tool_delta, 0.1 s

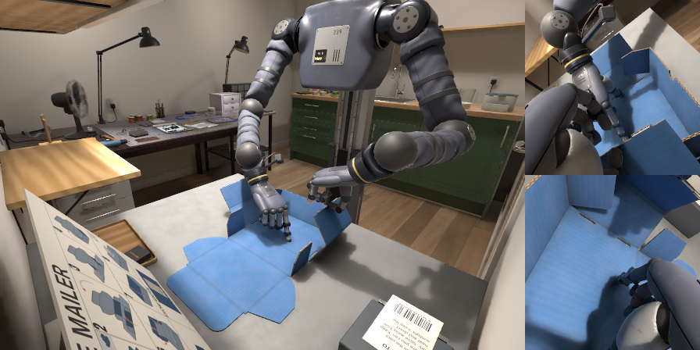R 35 429 629, -1 100 0, 61 0 -79, 74, tips 15 -13 122, 15 108 123, 6 43 75, -10 40 66, -22 39 60. L 152 319 561, -13 99 11, 75 17 -64, 11, tips 17 -29 106, 17 -67 108, 6 -43 74, -10 -40 66, -22 -39 59. Base. Camera 440, 0 39 92, 100 0 0

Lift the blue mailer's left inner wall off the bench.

R502497520500501500485t500519505i501502499m500501500r500500500l500500500 L494551486500500500501t500501501i500500500m500500500r500500500l501500499 B500500500
